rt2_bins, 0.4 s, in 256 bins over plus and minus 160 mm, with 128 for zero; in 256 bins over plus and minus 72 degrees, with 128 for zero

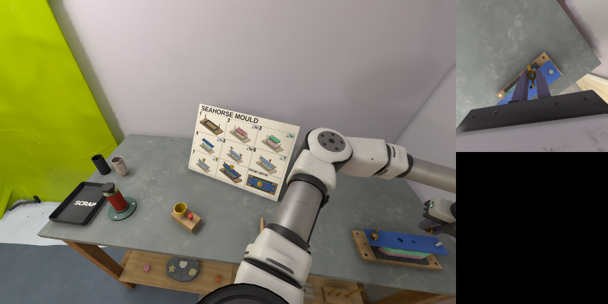R 615 -504 113, 25 -11 -96, -42 -91 -1, 17. Base. Camera 253 17 621, 74 15 -66, 20 -98 0

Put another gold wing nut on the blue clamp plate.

0 109 104 124 128 128 128 255 128 128 128
